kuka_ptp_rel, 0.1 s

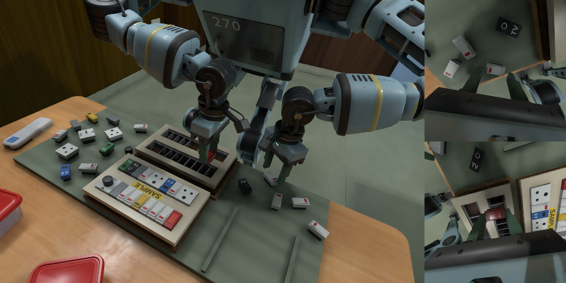R joints 116 0 -101 89 76 -79 4, 447 80 110, 0 0 -100, 100 -3 0, 42. L joints 104 59 -102 130 56 -73 41, 365 247 64, 0 0 -100, -59 -81 0, 54. Torso joints 182. Base. Camera 869 272 519, -72 -31 -62, -47 88 9

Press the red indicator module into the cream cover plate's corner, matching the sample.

R: PTP_REL {A1 -0.15, A2 -0.88, A3 0.14, A4 -1.13, A5 0.06, A6 -0.10, A7 -0.28}
R: GRIP(30.8)
L: PTP_REL {A1 -0.01, A2 0.03, A3 -0.01, A4 -0.02, A5 0.01, A6 0.05, A7 -0.05}
